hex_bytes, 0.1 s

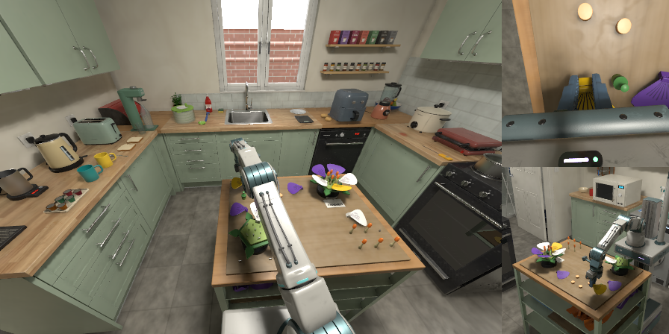R -26 618 725, 17 99 0, 16 -3 -99, 19. Base. Camera 707, 0 59 81, 100 0 0

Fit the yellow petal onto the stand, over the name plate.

8058B9775802829646D78800800800
